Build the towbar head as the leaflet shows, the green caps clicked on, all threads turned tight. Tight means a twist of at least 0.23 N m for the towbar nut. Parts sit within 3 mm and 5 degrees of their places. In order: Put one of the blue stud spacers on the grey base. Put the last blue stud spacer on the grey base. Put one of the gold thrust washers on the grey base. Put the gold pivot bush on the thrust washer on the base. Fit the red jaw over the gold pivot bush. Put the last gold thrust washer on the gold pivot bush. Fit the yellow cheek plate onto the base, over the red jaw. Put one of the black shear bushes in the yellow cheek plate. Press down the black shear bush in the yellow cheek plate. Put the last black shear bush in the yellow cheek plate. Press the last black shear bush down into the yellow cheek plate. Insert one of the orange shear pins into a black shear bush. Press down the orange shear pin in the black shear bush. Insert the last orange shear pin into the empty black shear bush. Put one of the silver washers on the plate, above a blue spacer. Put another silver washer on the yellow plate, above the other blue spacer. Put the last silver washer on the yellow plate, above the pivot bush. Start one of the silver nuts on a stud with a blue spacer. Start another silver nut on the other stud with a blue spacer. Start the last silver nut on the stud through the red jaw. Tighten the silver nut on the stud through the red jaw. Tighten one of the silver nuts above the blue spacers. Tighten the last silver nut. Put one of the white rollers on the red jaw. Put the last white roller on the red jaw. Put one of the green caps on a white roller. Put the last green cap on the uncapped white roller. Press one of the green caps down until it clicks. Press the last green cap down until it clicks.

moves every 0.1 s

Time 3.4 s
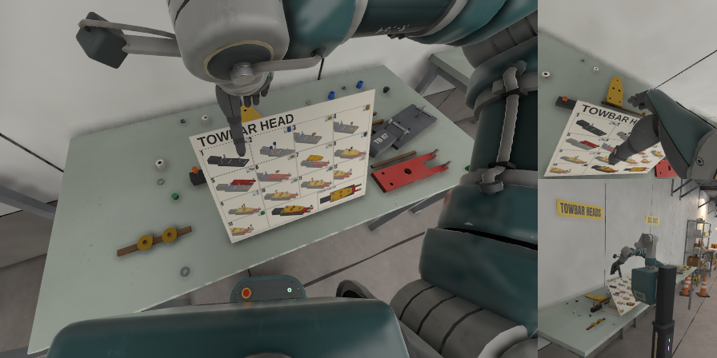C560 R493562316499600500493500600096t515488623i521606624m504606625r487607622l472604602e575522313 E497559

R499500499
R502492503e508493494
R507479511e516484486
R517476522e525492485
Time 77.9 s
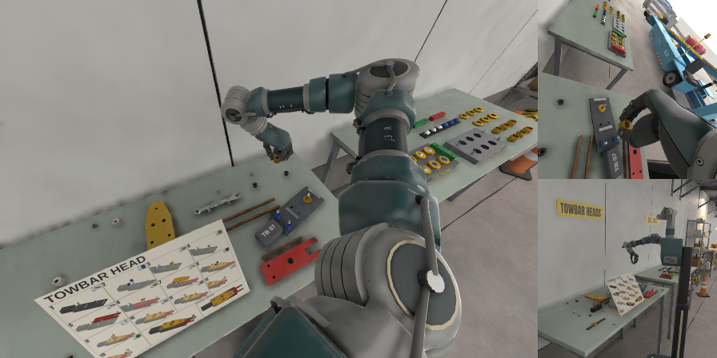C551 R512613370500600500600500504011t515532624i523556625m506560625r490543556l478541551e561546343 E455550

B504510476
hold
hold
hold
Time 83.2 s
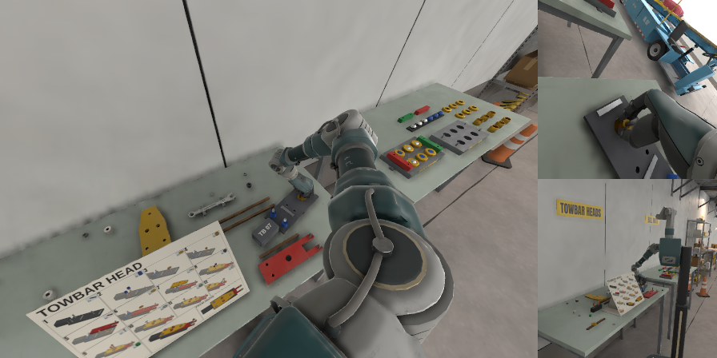C551 R542681380501600498596498474010t515532624i523555625m506560625r490543556l478542551e552573343 E455550

Rt500515495i499494498m500490496
Rt500505499i500498500m499496499
Rt500499500i500501500m499500500
Rt500499500i499501500m499501500
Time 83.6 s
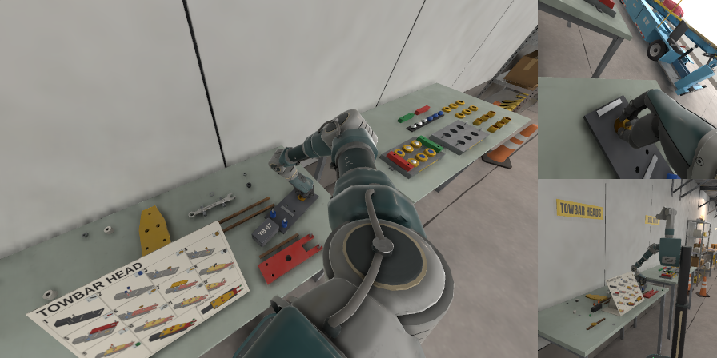C551 R542681380501600498596498474013t515530624i524556625m506561625r490543556l478542551e552573343 E455550

Rt500499500i499502500m500502500
Rt500498500i500503500m500502500
Rt500495500i500508500m500506500r500499501l500499501
Rt500489500i500516500m500511500r500499502l501497503
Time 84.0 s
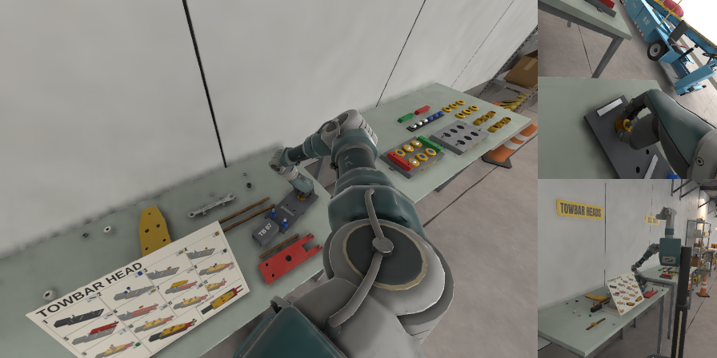C551 R542681380501600498596498474022t515527624i523562625m506566625r490543556l478542551e552573343 E455550

Rt500485500i500519500m500515500r500498506l501497504
Rt500483500i500519500m500517500r500499504l500499504
Rt500482500i500518500m500518500r500498506l500500503
Rt500484500i500516500m500516500r500499505
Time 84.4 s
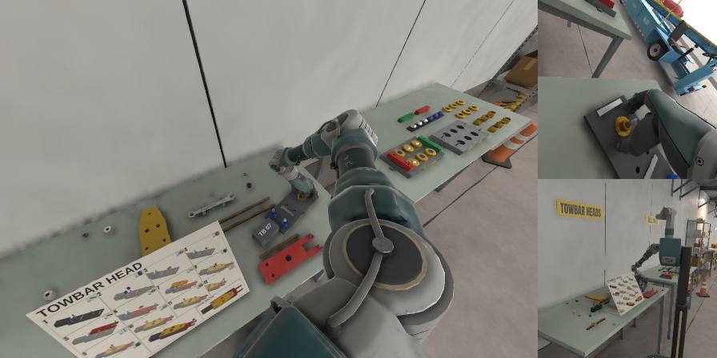C551 R542681380501600498596498474065t515507625i523586626m506587626r490541562l478540556e552573343 E455550

Rt500490500m500510500r500499505l501500502
Rr500500502
R500496498t500499500r500500501l500500502
R499484495501502500500l500500502
